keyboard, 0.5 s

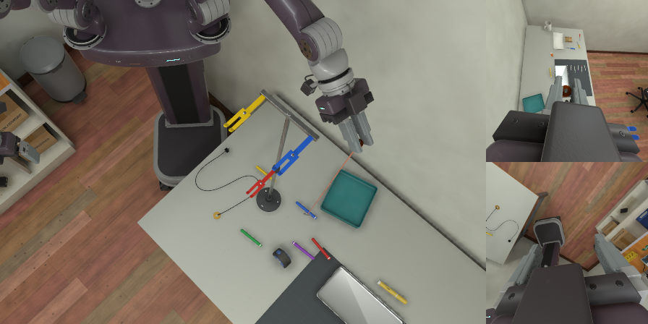R -603 1025 372, 0 100 0, -100 0 -5, 94. L 239 770 314, 44 62 -65, -82 -2 -57, 18. Base. Camera 1605, 0 94 33, 100 0 0

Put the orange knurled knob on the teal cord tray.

L> d93 f1 w58 q10 x18
